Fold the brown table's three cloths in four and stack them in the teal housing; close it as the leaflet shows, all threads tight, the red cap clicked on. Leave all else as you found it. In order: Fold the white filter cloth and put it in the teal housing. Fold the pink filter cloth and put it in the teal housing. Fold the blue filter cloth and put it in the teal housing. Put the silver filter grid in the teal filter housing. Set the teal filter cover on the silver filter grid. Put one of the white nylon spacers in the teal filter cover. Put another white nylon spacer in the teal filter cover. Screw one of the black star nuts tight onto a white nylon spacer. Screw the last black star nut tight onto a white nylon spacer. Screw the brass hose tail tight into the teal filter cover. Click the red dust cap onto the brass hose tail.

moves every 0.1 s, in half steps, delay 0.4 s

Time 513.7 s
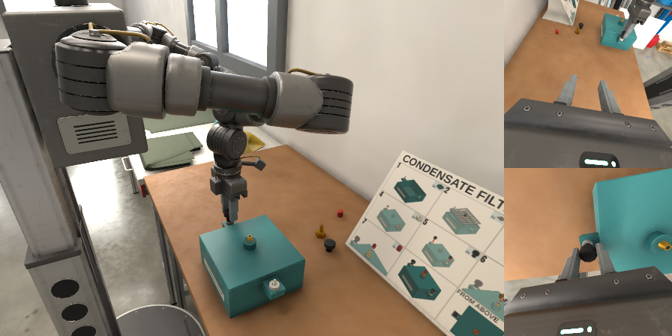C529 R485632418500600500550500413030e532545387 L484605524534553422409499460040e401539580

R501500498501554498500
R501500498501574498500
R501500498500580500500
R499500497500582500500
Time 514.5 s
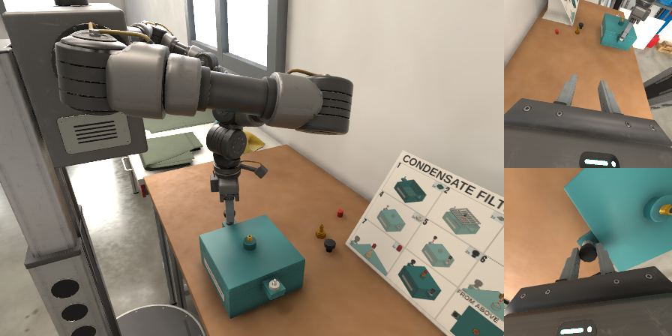C529 R485632418500600500503500400030e532545386 L484605524534553422409499460040e401539580

R498500499500580500500
R498500499500580500500
R500500500500580500500
R500500500500580500500
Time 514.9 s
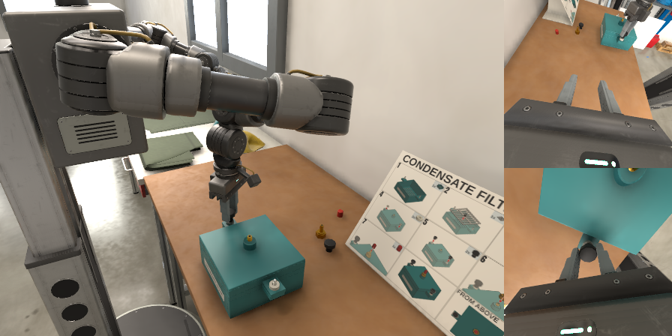C529 R485632418500600500450500413030e532546386 L484605524534553422409499460040e401539580

R500500500500580500500
R500500500500580500500
R500500500500556500500
R500500500500526500500
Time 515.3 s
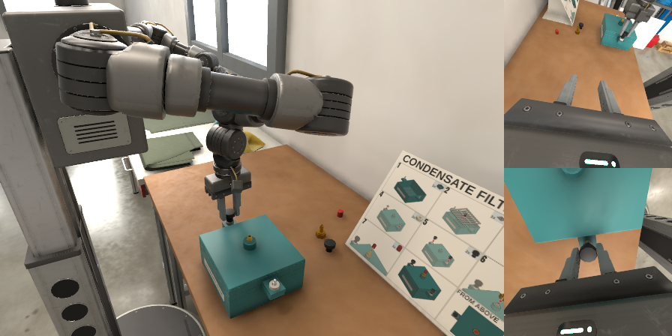C529 R484632418500600500412500453030e532546386 L484605524534553422409499460040e401539580

hold
hold
R500500500500500500517
hold
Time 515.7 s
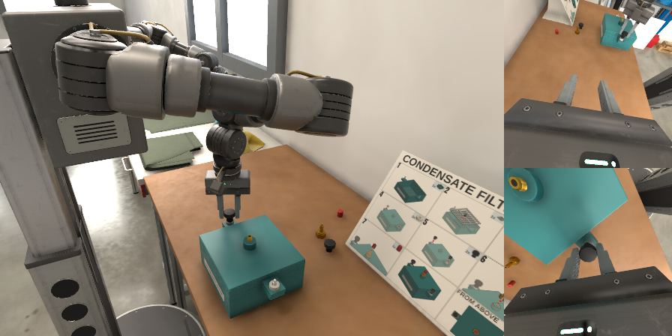C529 R484632418500600500400500501030e532546386 L484605524534553422409499460040e401539580

hold
hold
hold
hold
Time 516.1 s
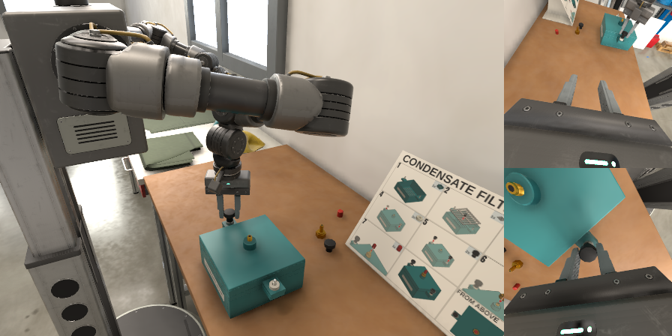C529 R484632418500600500400500504036e532546386 L484605524534553422409499460040e401539580

R500500500500482500500
R500500500500436500500
R500500500500394500500
R498500499500374500500
R498500499500370500500
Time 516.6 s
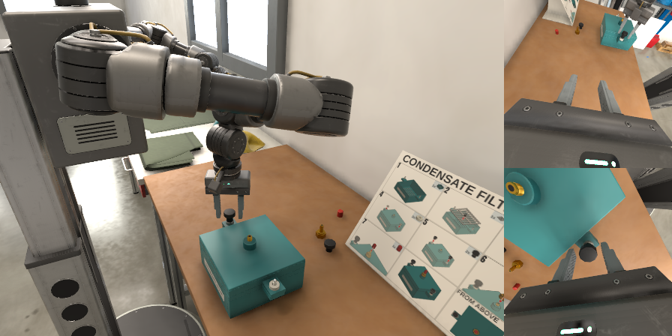C529 R484632418500600500400500503047e532546386 L484605524534553422409499460040e401539580

R500500500500370500500
R500500500500372500500
R500500500500370500500
R500500500500368500500
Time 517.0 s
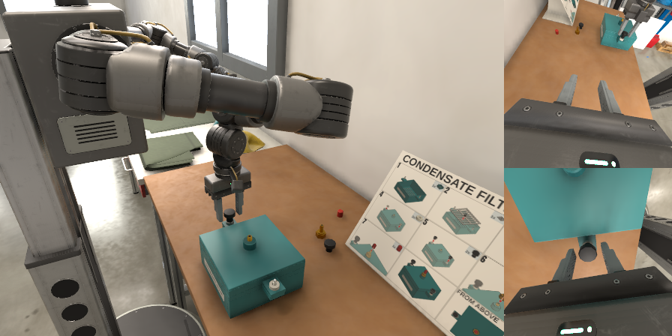C529 R484632418500600500422500437047e532547386 L484605524534553422409499460040e401539580

R502500501500370500500
R500500500499370502500
R500500500499370502500
R500500500502370501500
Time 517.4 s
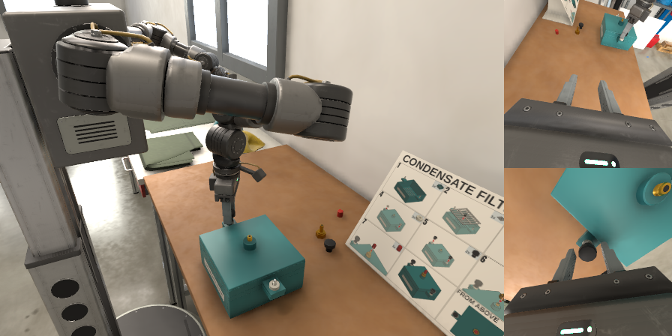C529 R484632418500600500501500400047e532548386 L484605524534553422409499460040e401539580

R500500500502370501500
R501500498500388500500
R501498498500434500500
R500498500500476500500
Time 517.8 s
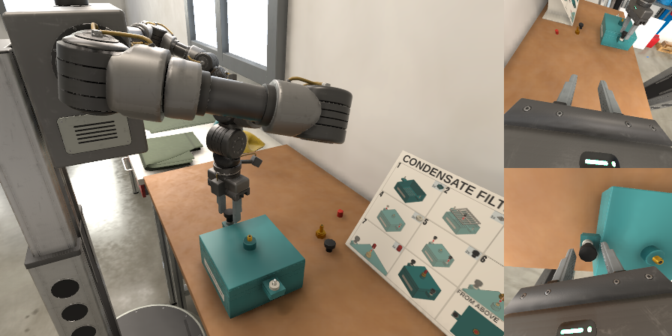C529 R484632418500600499579499438047e531549385 L484605524534553422409499460040e401539580

hold
hold
hold
R500500500500500500495
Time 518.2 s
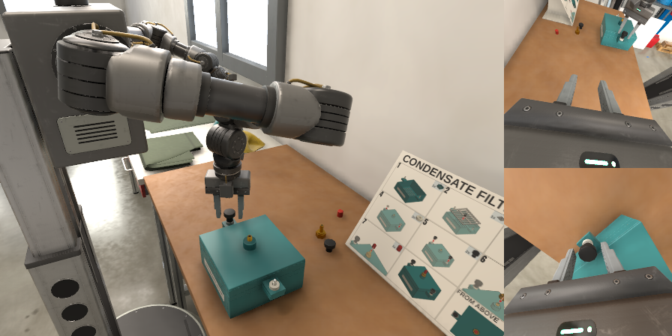C529 R484632418500600499600500496047e531550385 L484605524534553422409499460040e401539580

hold
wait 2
R500500500500502500495
hold
R500500500500500500495
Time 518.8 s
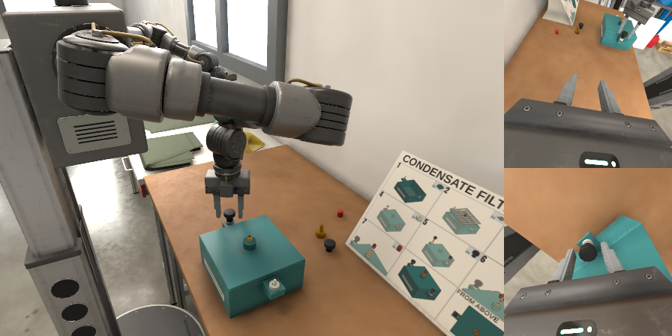C529 R484632418500600499600500497046e531550385 L484605524534553422409499460040e401539580

hold
R500500500500500500495
hold
R501500498500500500495
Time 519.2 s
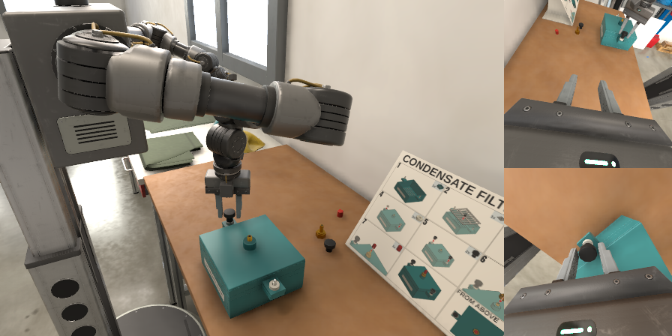C529 R484632418500600499600500496037e531550385 L484605524534553422409499460040e401539580

hold
R501500498500500500495
hold
hold
R500500500500512500500
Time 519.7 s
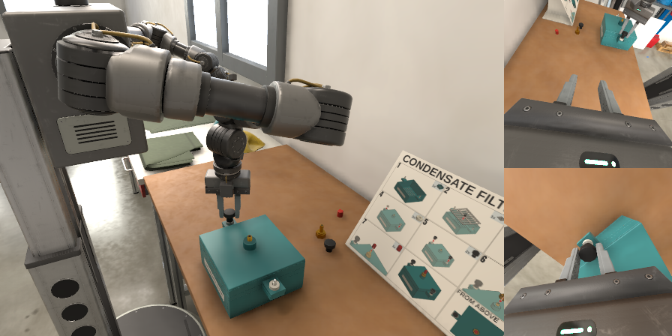C529 R484632418500600499600500496030e531550385 L484605524534553422409499460040e401539580

R501500498500542500500
R500500500500570500500
R500500500500586500500
R498500499500588500500
R498500499500588500500
R498500499500586500500
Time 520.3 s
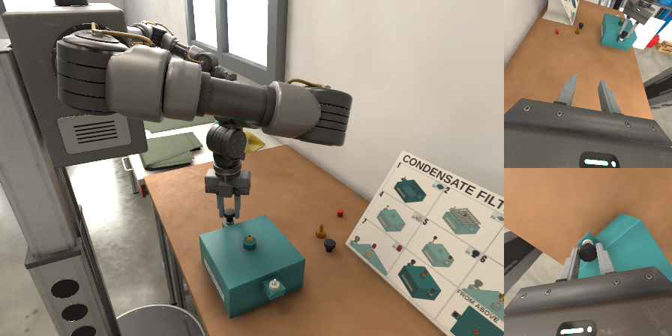C529 R484632418500600499599500485030e531550385 L484605524534553422409499460040e401539580

R498500499500586500500
R500500500500586500500
R498500499498586499500
R500500500498586499500
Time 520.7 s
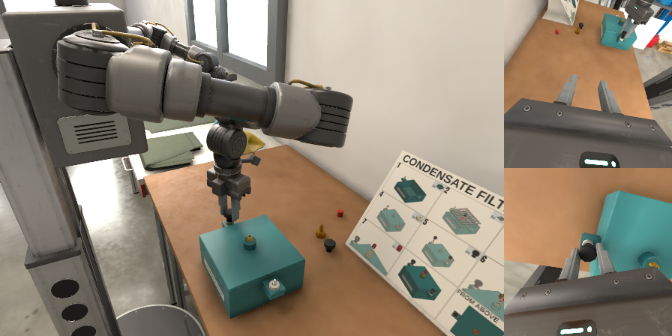C529 R484632418500600500568500427030e531550384 L485605524534553422409499460040e401539580

R500500500500586500500
R500500500500586500500
R500500500498586499500
R500500500498586499500
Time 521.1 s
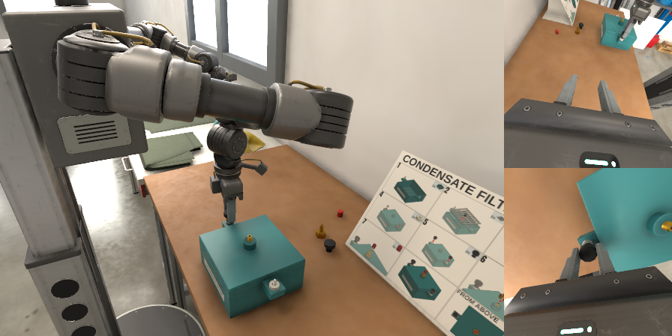C529 R485632418500600500522500403030e531550384 L484605524534553422409499460040e401539580

R500500500500586500500
R500500500500586500500
R500500500500586500500
R500500500500586500500
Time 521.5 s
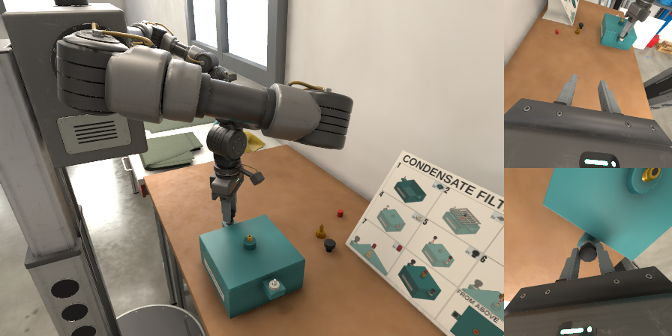C529 R485632418500600500464500407030e531551384 L484605524534553422409499460040e401539580

R500500500500586500500
R500500500500588500500
R500500500500576500500
R500500500500544500500
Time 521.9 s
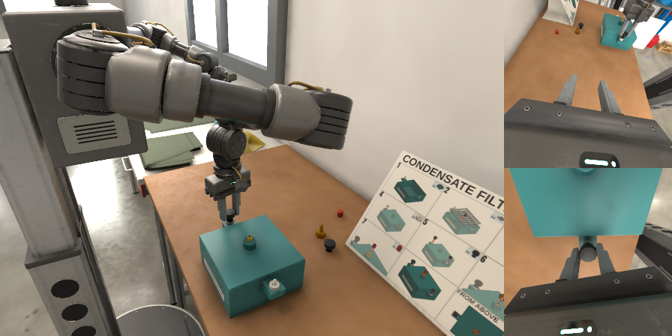C529 R484632418500600500418500443030e531551384 L484605524534553422409499460040e401539580

hold
R500500500500502500500
hold
R500500500500500500517
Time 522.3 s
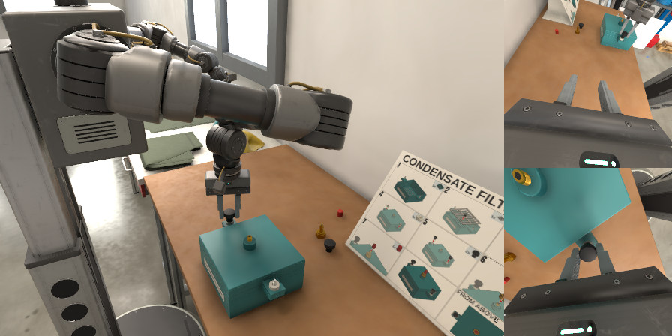C529 R484632418500600500400500497030e531551384 L484605524534553422409499460040e401539580

hold
hold
hold
hold
hold
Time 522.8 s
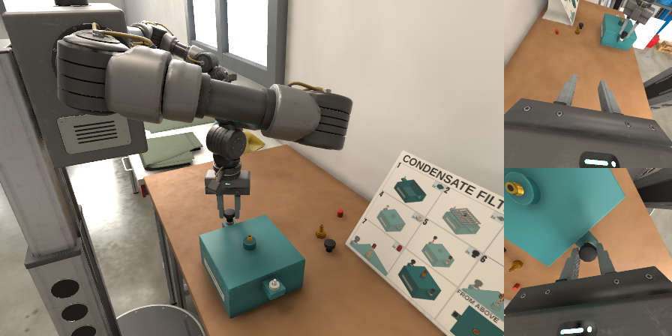C529 R484632418500600500400500504030e531551384 L484605524534553422409499460040e401539580

R500500500500482500500
R500500500500436500500
R498500499500394500500
R498500499500374500500
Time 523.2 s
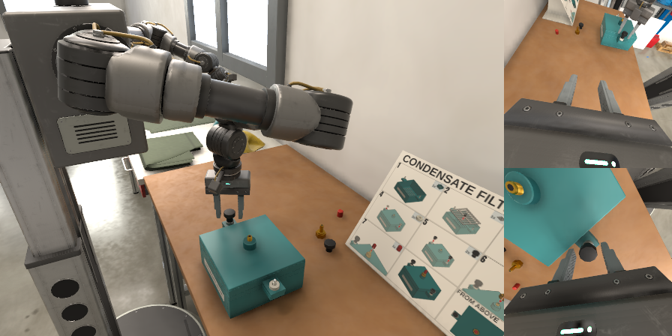C529 R484632418500600500400500504047e531551384 L484605524534553422409499460040e401539580

R500500500500370500500
R500500500500370500500
R500500500500370500500
R500500500500370500500
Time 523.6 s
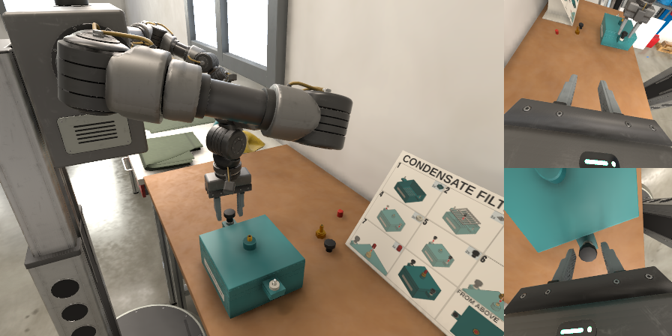C529 R484632418500600500410500456047e531551384 L484605524534553422409499460040e401539580

R500500500500370500500
R500500500499370502500
R500500500499370502500
R500500500502370501500
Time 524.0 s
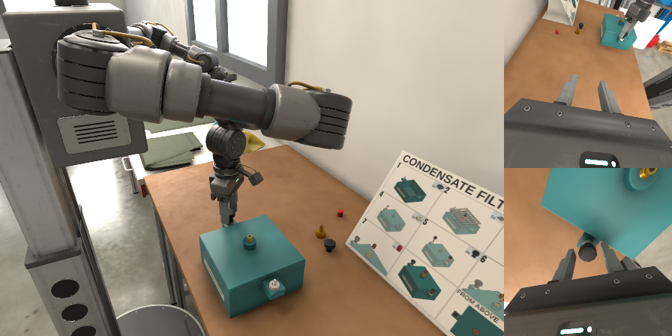C529 R484632418500600500479500402047e531551384 L484605524534553422409499460040e401539580

R501498498502370501500
R501498498500370500500
R500500500500388500500
R499500502500434500500
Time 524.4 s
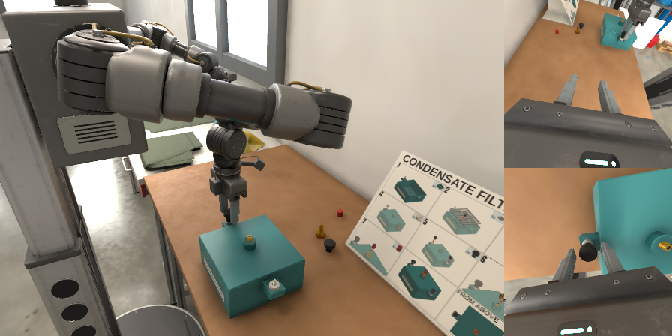C529 R484632418500600499563499422047e531551385 L484605524534553422409499460040e401539580

R500500500500476500500
hold
hold
hold
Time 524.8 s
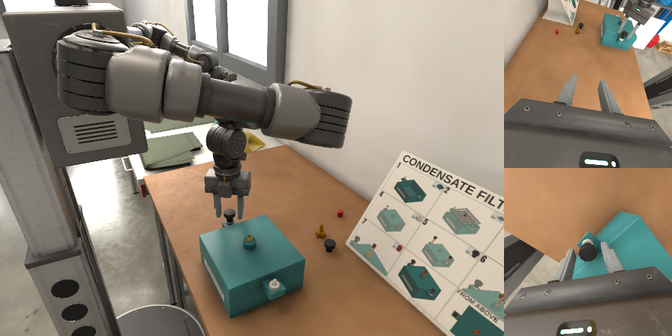C529 R484632418500600499600500492047e531551385 L484605524534553422409499460040e401539580

R500500500500502500495
hold
R500500500500500500495
R500500500500500500495
hold
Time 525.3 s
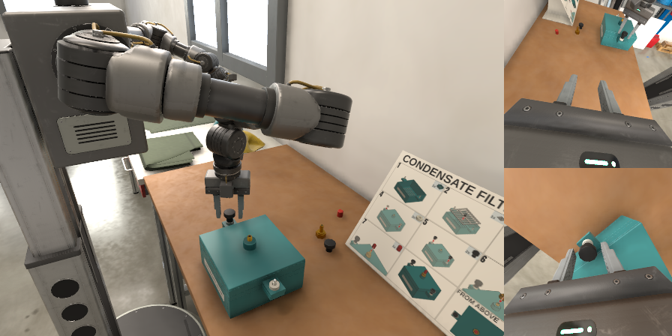C529 R484632418500600499600500496047e531551385 L484605524534553422409499460040e401539580

R500500500500500500495
hold
R500500500500500500495
hold
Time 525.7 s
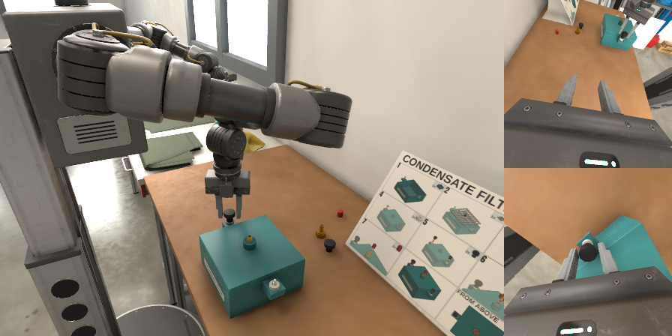C529 R484632418500600499600500496037e531551385 L484605524534553422409499460040e401539580

R500500500500500500495
hold
R500500500500500500495
hold
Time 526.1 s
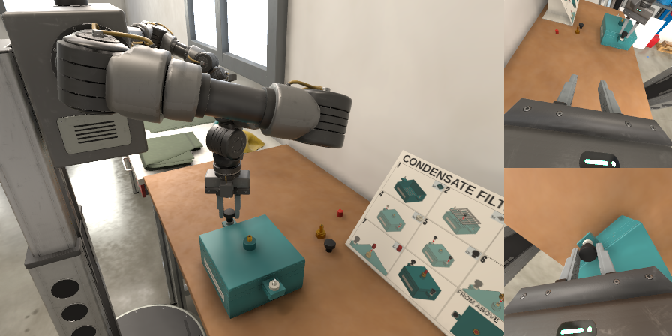C529 R484632418500600499600500496030e531551385 L484605524534553422409499460040e401539580

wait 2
R500500500500512500500
R500500500500542500500
R500500500500570500500
R501500498500584500500
R501500498500586500500
R501500498501586498500
R500500500501586498500
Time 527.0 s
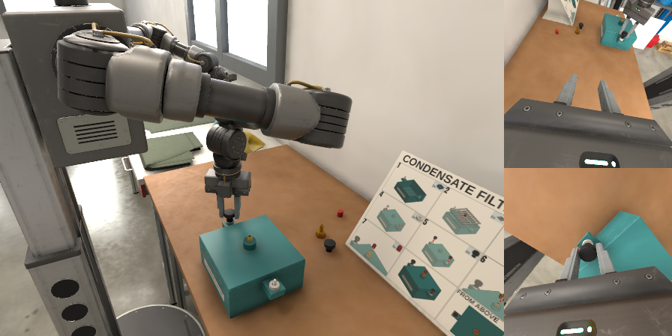C529 R484632418500600499598500478030e531551385 L484605524534553422409499460040e401539580

R500500500500586500500
R500500500500588500500
R500500500500588500500
R500500500500586500500
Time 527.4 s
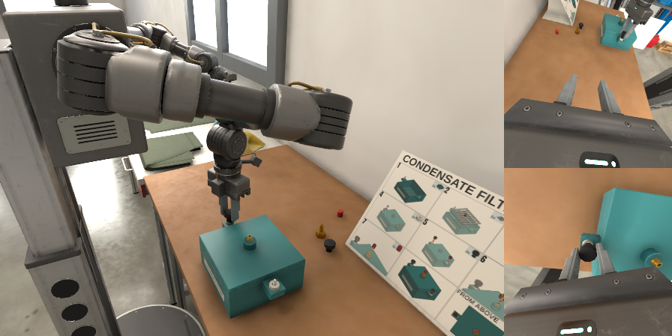C529 R484632418500600500569500427030e531551384 L484605524534553422409499460040e401539580

R500500500500586500500
R500500500500586500500
R498500499500586500500
R498500499500586500500
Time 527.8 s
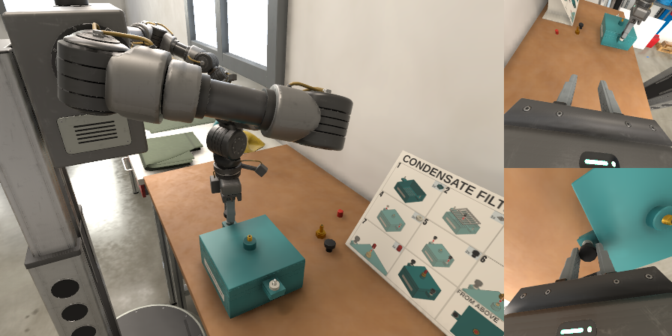C529 R484632418500600500508500400030e531551384 L484605524534553422409499460040e401539580

R498500499500586500500
R500500500500586500500
R500500500500586500500
R500500500500586500500
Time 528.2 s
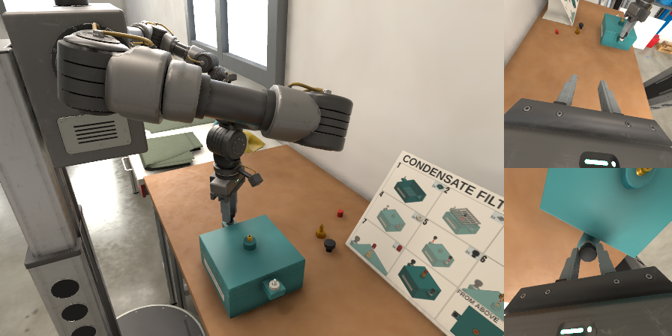C529 R484632418500600500457500410030e531551383 L484605524534553422409499460040e401539580

R500500500500586500500
R500500500500586500500
R500500500500574500500
R500500500500544500500
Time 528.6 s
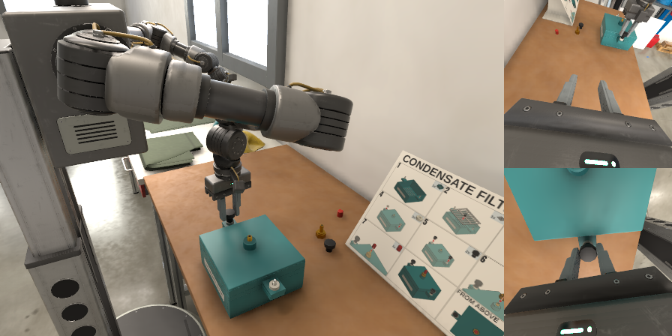C529 R484632418500600500414500450030e531551383 L484605524534553422409499460040e401539580

hold
hold
hold
R500500500500500500517
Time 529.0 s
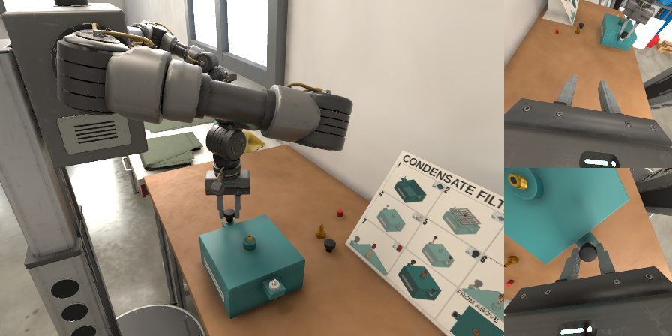C529 R484632418500600500400500501030e531551384 L484605524534553422409499460040e401539580

hold
hold
hold
hold
hold
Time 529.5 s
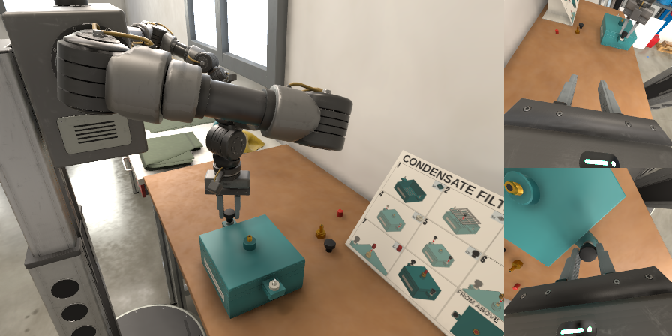C529 R484632418500600500400500504034e531551384 L484605524534553422409499460040e401539580

R500500500500482500500
R500500500500436500500
R498500499500394500500
R498500499500374500500
R500500500500370500500
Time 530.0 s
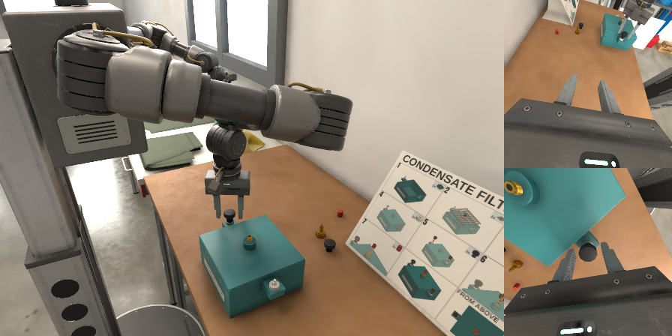C529 R484632418500600500400500503047e531551384 L484605524534553422409499460040e401539580

R500500500500368500500
R500500500500370500500
R500500500500370500500
R500500500500370500500
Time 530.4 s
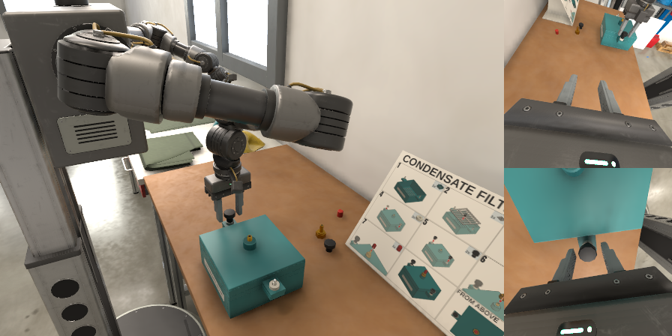C529 R484632418500600500422500437047e531551384 L484605524534553422409499460040e401539580

R500500500499370502500
R501500498499370502500
R501498498502370501500
R500498500502370501500
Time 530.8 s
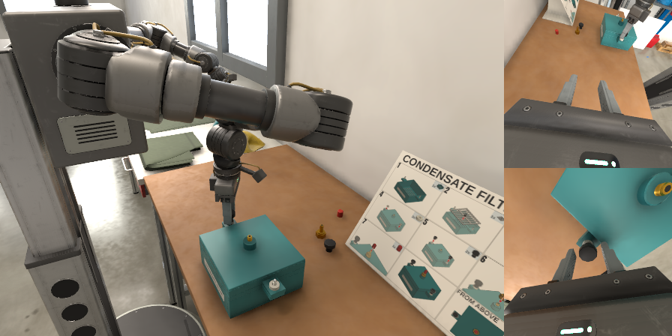C529 R484632418500600500512500401047e531551384 L484605524534553422409499460040e401539580

R500500500500370500500
R500500500500390500500
R500500500500434500500
hold
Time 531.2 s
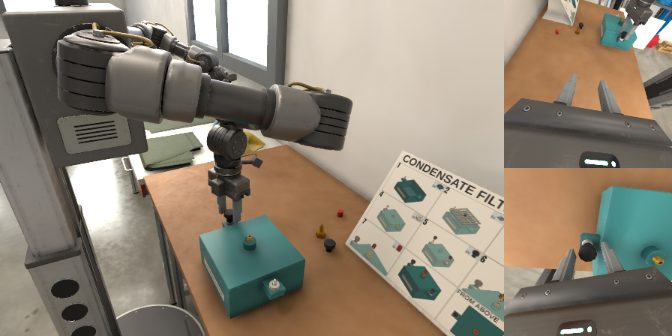C529 R484632418499600499579500438047e531551384 L484605524534553422409499460040e401539580

hold
hold
hold
R500500500500500500495
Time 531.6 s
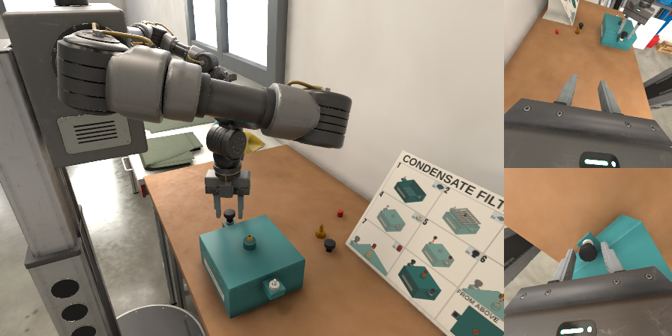C529 R484632418500600499600500496047e531551385 L484605524534553422409499460040e401539580

hold
hold
R498500499500500500495
hold
R500500500500500500495
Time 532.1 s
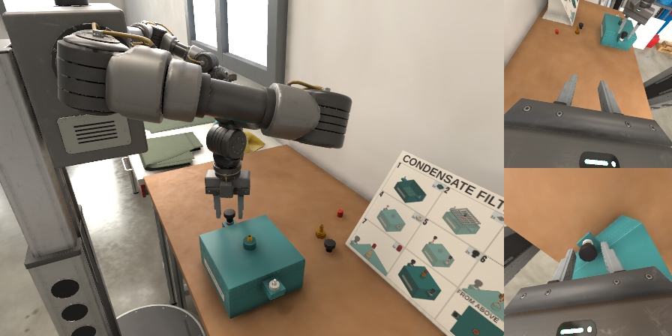C529 R484632418500600499600500496046e531551385 L484605524534553422409499460040e401539580

hold
R500500500500500500495
hold
R498500499500500500495
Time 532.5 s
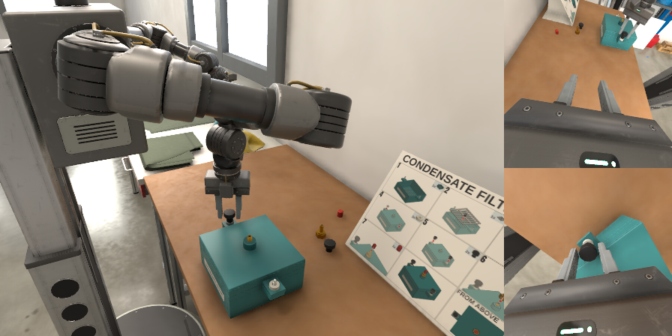C529 R484632418500600499600500496032e531551385 L484605524534553422409499460040e401539580

hold
R500500500500500500495
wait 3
R500500500500502500500
R500500500500528500500
R498500499500560500500
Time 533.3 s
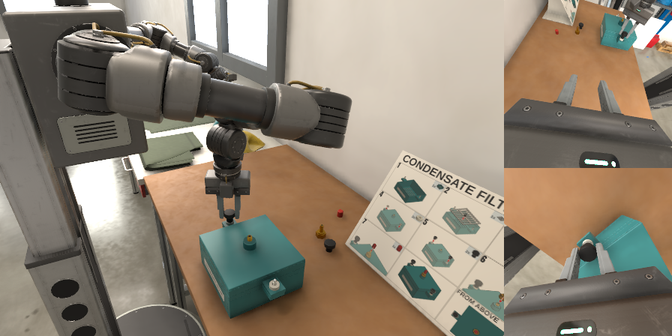C529 R484632418500600499600500496030e531551385 L484605524534553422409499460040e401539580

R500500500500580500500
R500500500500586500500
R500500500500586500500
R500500500500586500500
R500500500501586498500
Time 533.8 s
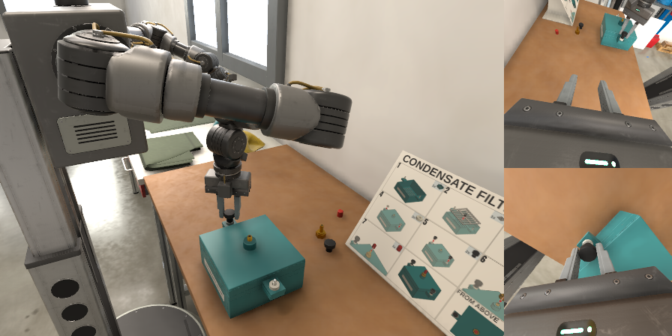C529 R484632418500600499597500477030e531551385 L484605524534553422409499460040e401539580

R500500500501586498500
R501500498500586500500
R499500497500588500500
R499500497500588500500
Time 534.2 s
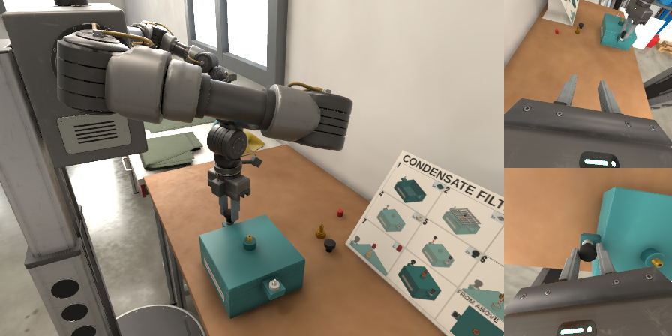C529 R484632418499600499568500427030e531551384 L484605524534553422409499460040e401539580

R498500499500586500500
R498500499500586500500
R498500499500586500500
R498500499500586500500
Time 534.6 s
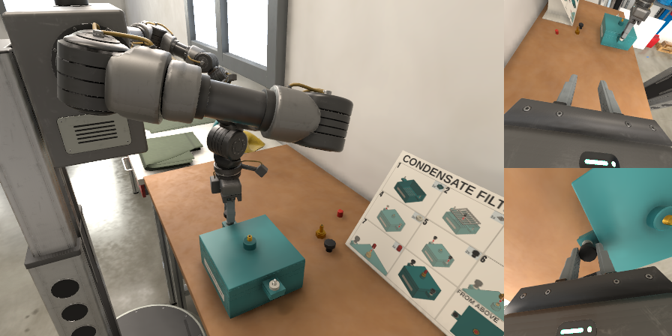C529 R484632418499600500515500401030e531552383 L484605524534553422409499460040e401539580

R500500500500586500500
R500500500500586500500
R500500500500586500500
R500500500500586500500
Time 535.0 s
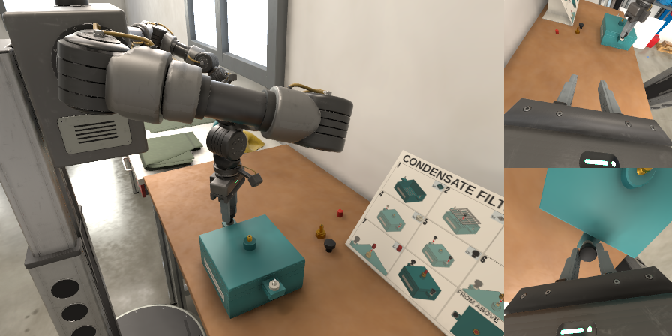C529 R484632418500600501457500410030e531552383 L484605524534553422409499460040e401539580

R500500500500588500500
R500500500500586500500
R500500500500560500500
hold
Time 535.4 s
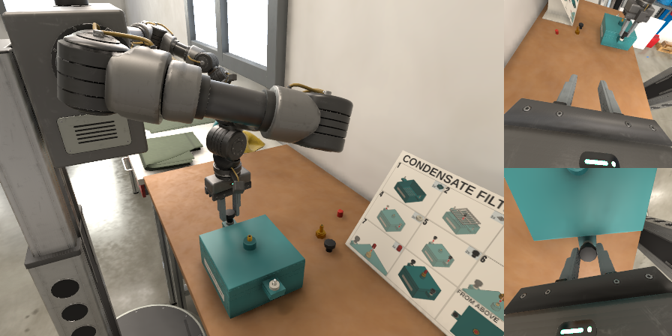C529 R484632418500600501414500450030e531552383 L484605524534553422409499460040e401539580

R500500500500506500500
hold
hold
R500500500500500500517
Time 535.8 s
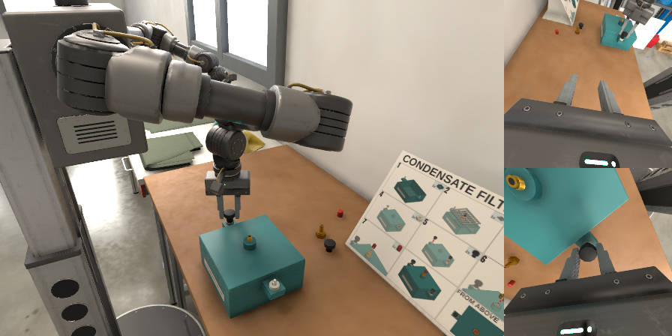C529 R484632418500600501400500501030e531552384 L484605524534553422408499460040e401539580

hold
hold
hold
hold
hold
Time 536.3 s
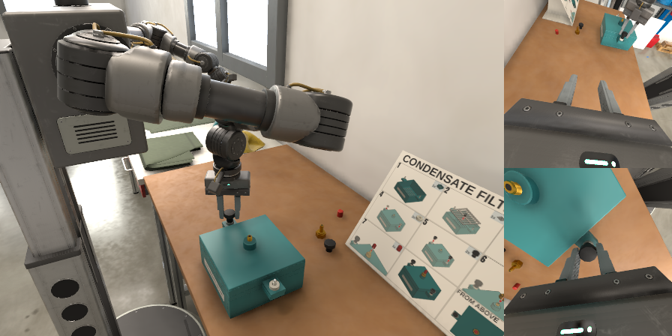C529 R484632418500600501400500504030e531552384 L484605524534553422409499460040e401539580

hold
R500500500500482500500
R500500500500436500500
R498500499500394500500
R498500499500374500500
R500500500500370500500
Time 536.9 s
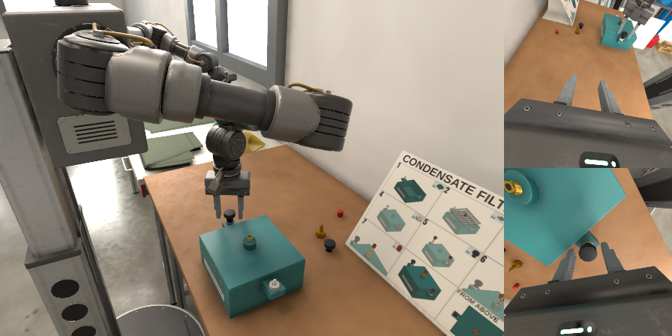C529 R484632418500600501400500503047e531552384 L484605524534553422409499460040e401539580

R500500500500370500500
R500500500500370500500
R500500500500370500500
R500498500499370502500
